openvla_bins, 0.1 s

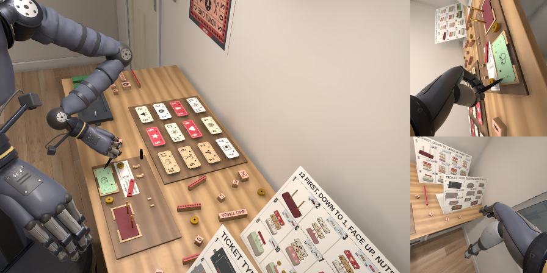R -246 148 532, -10 77 64, 92 32 -24, 96, tips 15 -12 123, 21 106 124, 4 106 125, -13 107 122, -28 104 102. L -327 56 1159, 30 28 91, -81 -43 40, 5, tips 15 -37 124, 24 -57 126, 6 -57 125, -9 -40 59, -20 -38 57. Base. Camera 882, 10 -77 -64

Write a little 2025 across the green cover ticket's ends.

128 128 128 128 128 128 255 128 128 128 128 128 128 128 128 128 128 128 128 128 128 128 128 129 129 128 128 128 0 128 128 128 128 128 128 128 128 128 128 128 128 128 128 128 128 128 128
